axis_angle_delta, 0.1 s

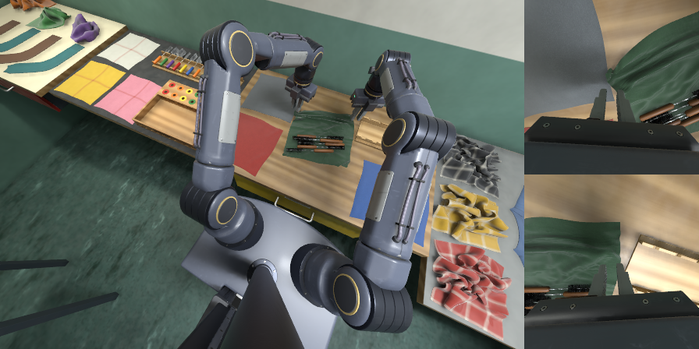R 663 -51 885, 0 0 -100, 47 -89 0, 16. L 595 188 880, -1 0 -100, -19 -98 0, 16. Base. Head 30 66. Camera 26 30 1464, 35 20 -92, 50 -87 0

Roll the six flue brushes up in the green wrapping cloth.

right position: -1.1 -0.3 0.3; rotation: 0.00 0.01 1.00 8.5
left position: -1.5 0.0 0.2; rotation: 0.00 0.01 -1.00 10.0
base: 0.0 0.0 0.0
